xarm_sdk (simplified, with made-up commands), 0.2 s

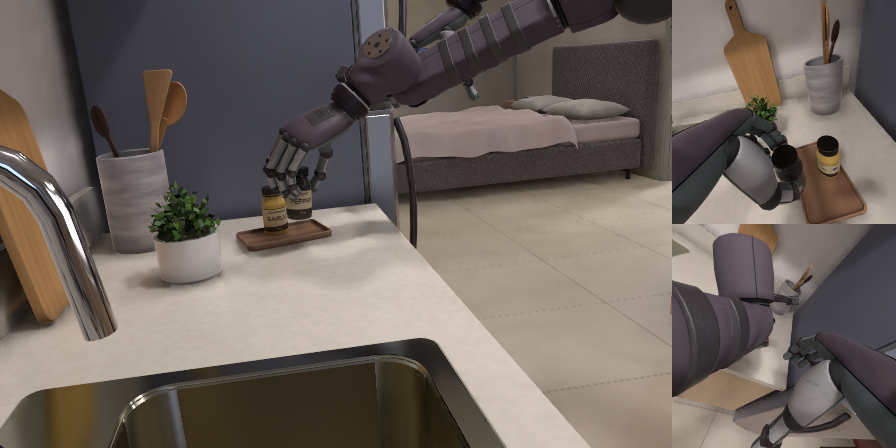R 645 -164 215, 0 0 -100, 100 0 0, 114, tips 15 -24 137, 21 109 141, 4 109 141, -13 110 136, -28 111 118. L 882 -35 99, 30 -25 -92, -82 -56 -11, 35, tips 15 -15 139, 21 -65 141, 4 -65 140, -12 -59 136, -27 -62 121. Camera 713 898 288, 11 -96 -27, -99 -10 -8
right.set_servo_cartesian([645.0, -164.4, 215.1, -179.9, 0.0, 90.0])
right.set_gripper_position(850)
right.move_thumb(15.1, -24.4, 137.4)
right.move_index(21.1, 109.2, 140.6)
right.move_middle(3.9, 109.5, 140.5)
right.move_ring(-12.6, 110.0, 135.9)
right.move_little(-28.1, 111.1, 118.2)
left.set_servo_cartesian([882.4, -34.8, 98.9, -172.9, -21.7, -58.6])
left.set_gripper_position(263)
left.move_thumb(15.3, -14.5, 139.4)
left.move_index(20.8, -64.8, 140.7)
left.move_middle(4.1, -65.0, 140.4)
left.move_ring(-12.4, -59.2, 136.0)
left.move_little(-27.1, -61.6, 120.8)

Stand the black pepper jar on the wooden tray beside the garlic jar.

right.set_servo_cartesian([644.9, -164.4, 215.1, -179.9, 0.0, 90.0])
left.set_servo_cartesian([881.8, -69.6, 78.8, -172.9, -21.4, -58.5])
left.set_gripper_position(153)
left.move_thumb(16.3, -27.1, 137.4)
left.move_index(20.2, -57.6, 138.7)
left.move_middle(4.5, -59.1, 138.0)
left.move_ring(-12.4, -59.1, 136.0)
